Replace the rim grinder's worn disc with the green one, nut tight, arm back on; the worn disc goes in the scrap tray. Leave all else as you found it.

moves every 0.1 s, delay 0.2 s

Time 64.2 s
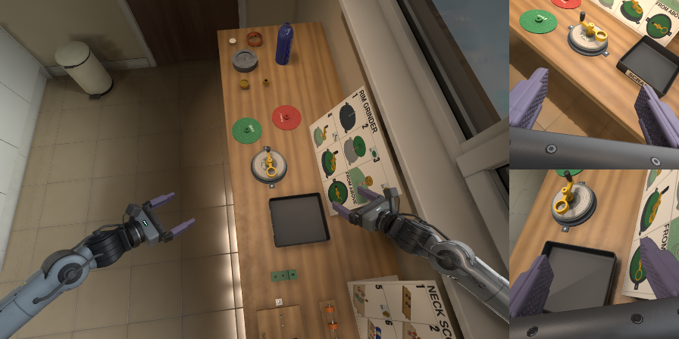C568 R573685302456564563586511549094e638605201 L448677292567550555566496425094e368604196

hold
B500500503
B500500511
B500501523
B500501535
B500501545
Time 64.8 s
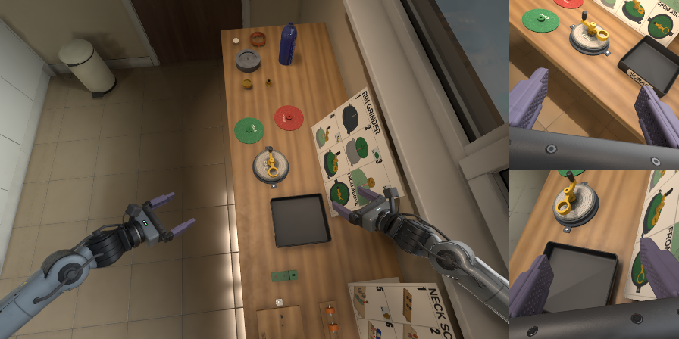C568 R572685303456564563586511550094e638605201 L447677291566550556566496425094e368604196

B500501553
B500502561
B500502568
B500502572
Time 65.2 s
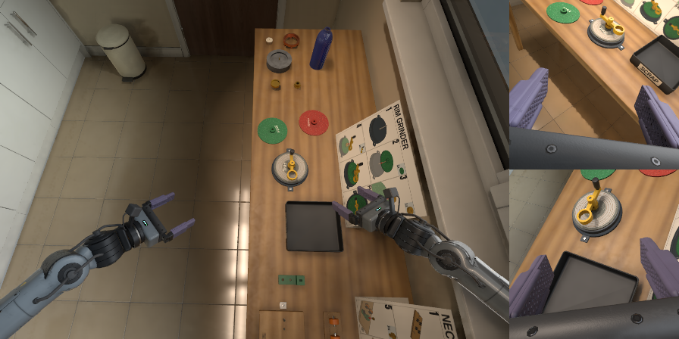C569 R568689301455564562585511551094e636609198 L443681288565550557567496426094e365608194

B500502575
B500502577
B500502576
B500502574
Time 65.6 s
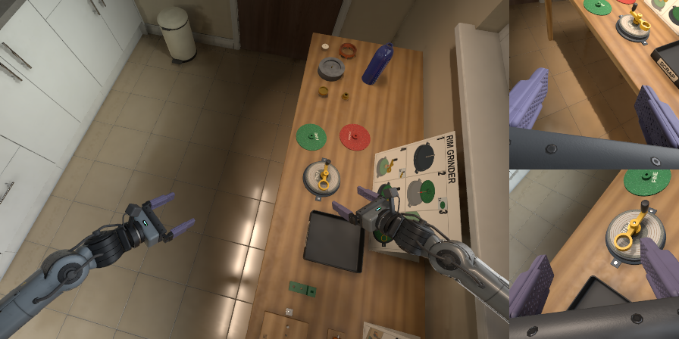C568 R568686303454564562585511552094e637606200 L443678288565550557568496427094e367605194

B500502570
B500502565
B500502558
B500501549
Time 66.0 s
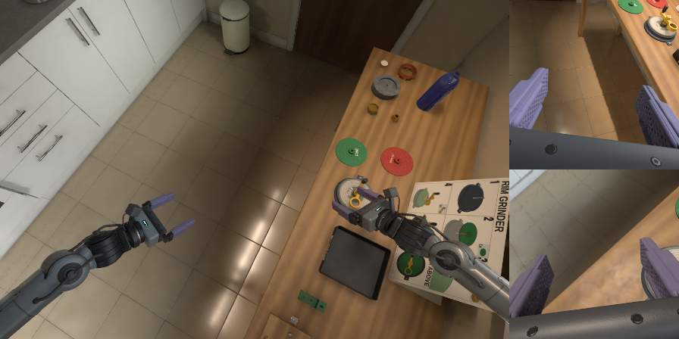C568 R571686304455564562585511551094e638606201 L446678290565550557567496426094e368605197

B500501539
B500501529
B500501519
hold
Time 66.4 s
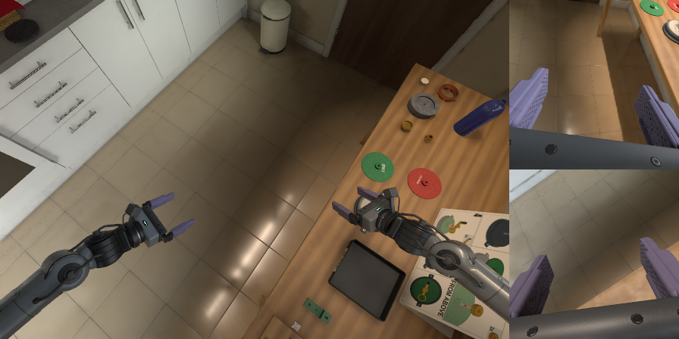C568 R570688302455564562586511551094e637608201 L445680290566550556567496426094e367607195

hold
hold
hold
hold
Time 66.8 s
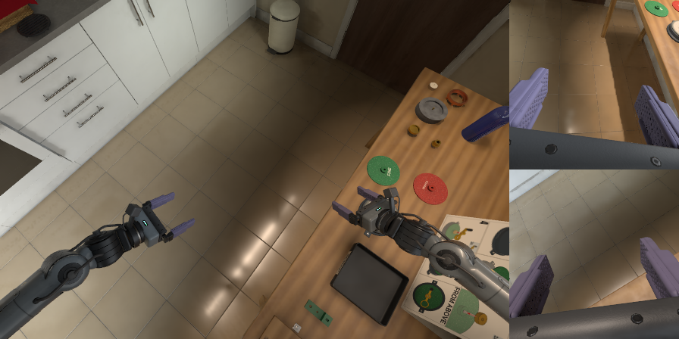C569 R574688300456564563587511549094e639607199 L449679291567550555565496424094e369606195

R511500499500507499500
R524500498501515498500
R535501495502522498500
R544500495502527498500
R550502495502531497500
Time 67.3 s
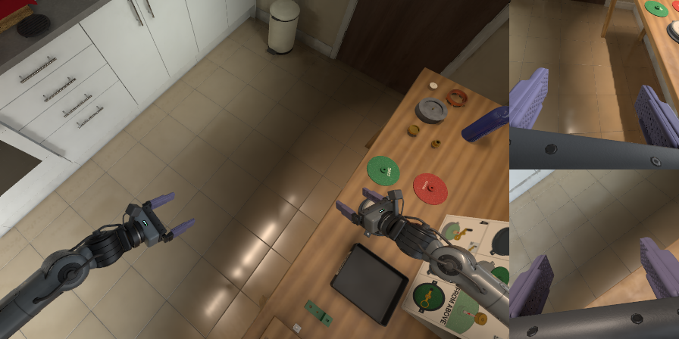C569 R580688300464564568592509539094e639607195 L449679291567550555565496424094e369606195

R552504495502533496500
R552509494502533496500
R551512495503532496500e463533482
R545516495502530496500
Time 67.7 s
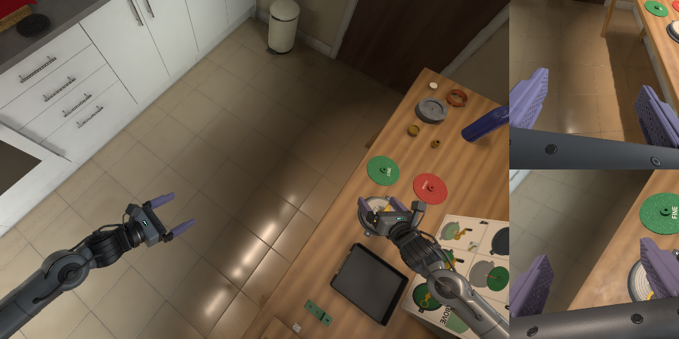C569 R600688298500563578600505496094e631611181 L449679290567550555565496424094e369606195

R537517495502527497500
R528515497502521498500
R519513498501515498500
R510507500500508499500
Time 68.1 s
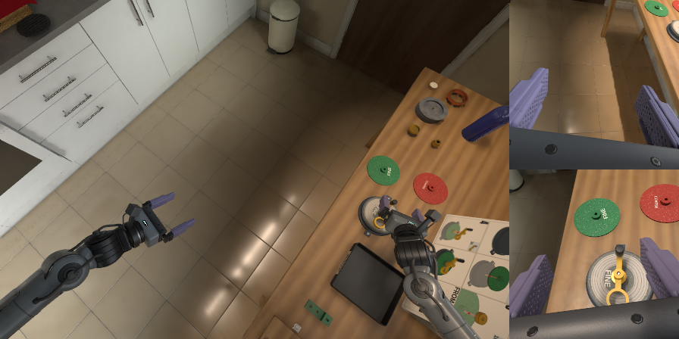C569 R620695295537559571588501453094e616625177 L449679291567550555565496424094e369606195

hold
R501500500
hold
R500501500
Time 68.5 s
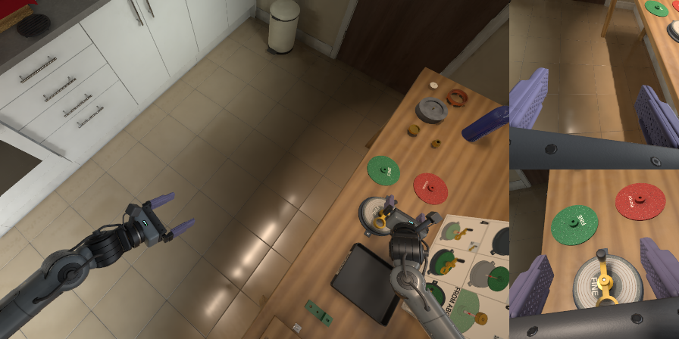C569 R626698295548558566581500441094e611630179 L449679291567550555565496424094e369606195

R500505500e498506500 L500505500e500505500
R500513500e498515500 L500513500e500513500
R500520500e499521501 L500520500e500520500
R500524500e499523502 L500524500e501523500
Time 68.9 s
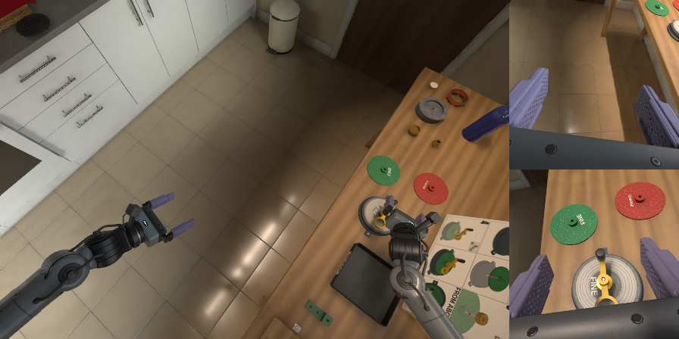C569 R626699295548559566581500441094e610630179 L449680291567550555565496424094e369606195

R500524500e499522502 L500524500e501523500
R500521500e500521501 L501521500e500521500
R500515500e501519499 L501515500e498517500
Re501510499 L500506500
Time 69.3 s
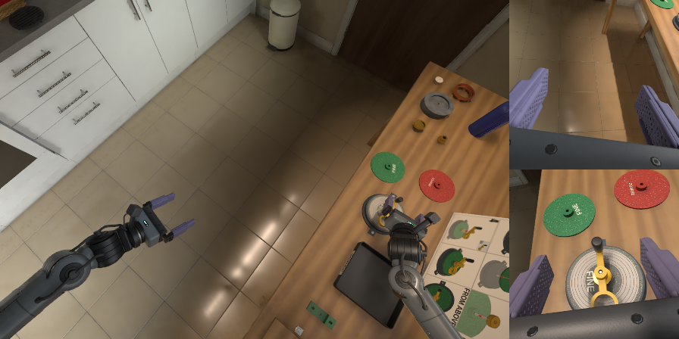C569 R623701288548558566581500441094e607632173 L446682284567550555565496424094e367608189

hold
hold
hold
hold
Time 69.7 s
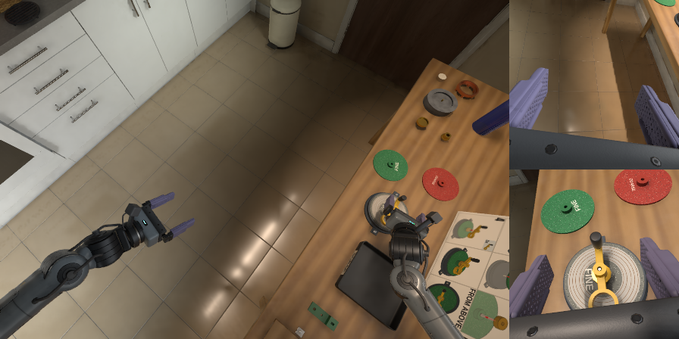C568 R622696299547558566581500442094e607629183 L445677293566550556566496425094e366604197

R504507507500500500460
R508515512500500500460
R506523511500500500460
R503529505
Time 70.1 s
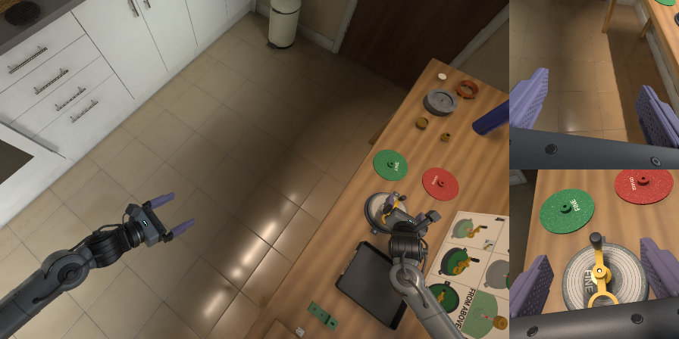C568 R623699301547558566581500442094e607630184 L445678293566550556566496425094e366605197

R500527500500500500463
R500519499
R500510500
hold
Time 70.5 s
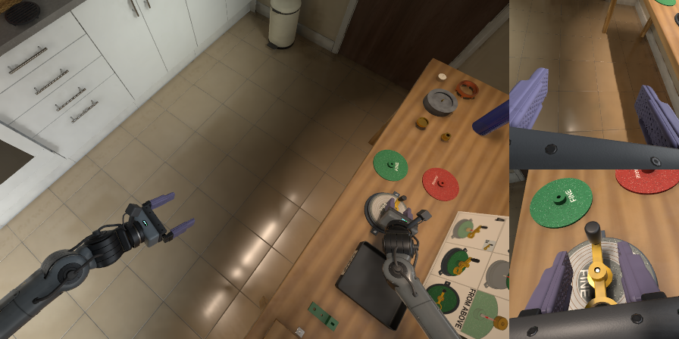C568 R624710303547558566581500442043e605634190 L445678293566550556566496425094e366605197

hold
R500500499500500500460
R500500500500500500460
R500500500500500500473
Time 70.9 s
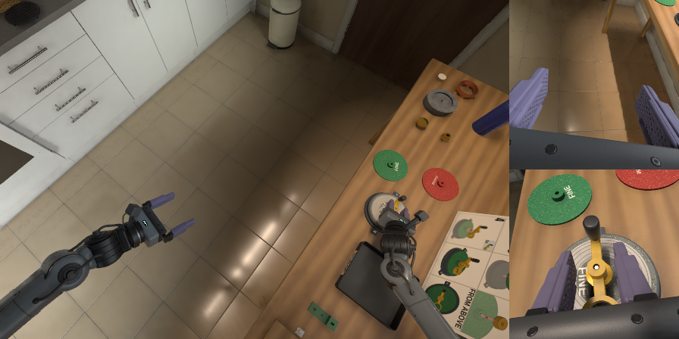C568 R624711303547558566581500442034e604634191 L445678293566550556566496425094e366605197

hold
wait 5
R500492500
R500484500
R500477500
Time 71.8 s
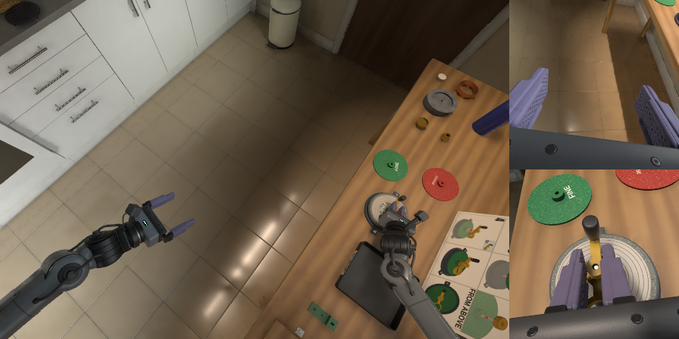C568 R624711303547558566581500442019e604634190 L445678293566550556566496425094e366605197

R502475498500501500500
R514480488500504500500
R527487478500508500500
R534497470500510500500e500491482
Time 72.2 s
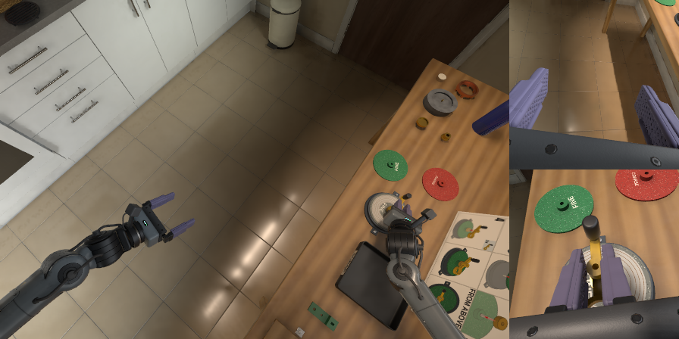C568 R624702302547558566581500441019e607631187 L445678293566550556566496425094e366605197

R536506468500510499500
R534515468500510499500
R533522471500511500500
R528530475500511500500
